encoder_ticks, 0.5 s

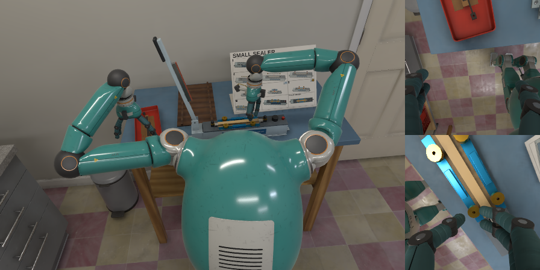R joints 147 58 -86 117 122 -84 108, 376 -46 122, -1 1 -100, 94 -34 -1, 21, tips 0 -20 146, 12 18 147, -12 19 147. L joints 127 147 -54 136 -45 115 -60, 183 403 174, 0 0 -100, 0 -100 0, 126, tips 0 75 145, 12 -74 147, -12 -74 147. Torso joints 353. Base. Camera -548 11 826, 74 13 -66, 11 -99 -8
3725,2708,1071,3384,3433,1095,3279,21,0,-20,146,12,18,147,-12,19,147,3488,3717,1431,3600,1539,3359,1362,126,0,75,145,12,-74,147,-12,-74,147,353,0,0,2048

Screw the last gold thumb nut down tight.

3684,2642,1203,3274,3434,970,2601,79,0,-48,146,12,47,147,-12,48,147,3488,3717,1430,3601,1538,3359,1361,126,0,75,145,12,-74,147,-12,-74,147,353,0,0,2048
